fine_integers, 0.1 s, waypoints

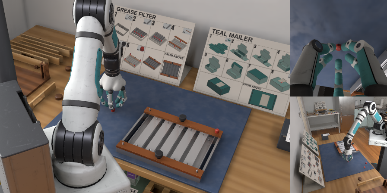R 371 437 853, 0 0 -100, 0 -100 0, 30, tips 0 -23 147, 22 -7 147, 14 19 147, -14 19 147, -22 -7 147. Base. Camera -183 -720 1833, 42 69 -59, 87 -50 4
37111,43714,85320,31374,10,-44,3011,0,-2283,14675,2220,-723,14661,1362,1884,14663,-1361,1864,14701,-2213,-707,14708,0,0,0

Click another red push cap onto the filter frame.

37111,43714,82920,31428,-77,18,3009,0,-2291,14720,2229,-735,14658,1362,1901,14660,-1374,1869,14698,-2228,-702,14705,-17,17,-1
